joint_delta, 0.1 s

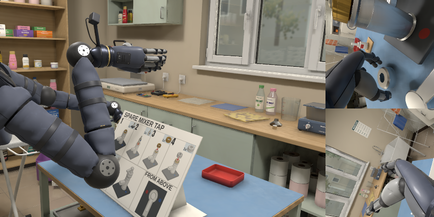R joints 46 16 -21 142 -3 -96 127, 523 -142 504, 79 60 10, 61 -78 -17, 96, tips 15 -12 123, 21 106 124, 4 106 125, -13 107 122, -28 104 102. L joints 57 37 -65 56 107 -51 -105, 680 241 33, 48 -2 -88, 4 100 0, 73, tips 15 -3 125, 24 -91 126, 6 -91 126, -10 -41 65, -21 -39 58. Torso joints 737. Base. Camera 65 -1023 527, 50 84 -21, 86 -50 3

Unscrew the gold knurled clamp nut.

R499500501499501501500500 L526514498526496451519499t500500500i500500500m500500500r500501501l500500501 B500500500
